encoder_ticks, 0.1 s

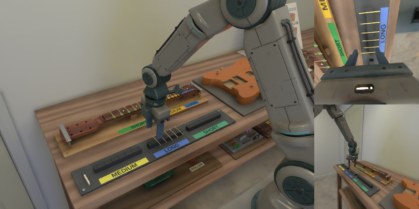R joints -11 29 2 114 -1 36 -76, 506 105 55, 1 1 -100, -100 0 -1, 54. Torso joints 547. Base. Camera -45 468 650, 67 -45 -59, -54 -84 3
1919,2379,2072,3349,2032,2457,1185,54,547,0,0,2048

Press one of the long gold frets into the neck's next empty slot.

1988,2390,2074,3293,2032,2504,1116,44,547,0,0,2048
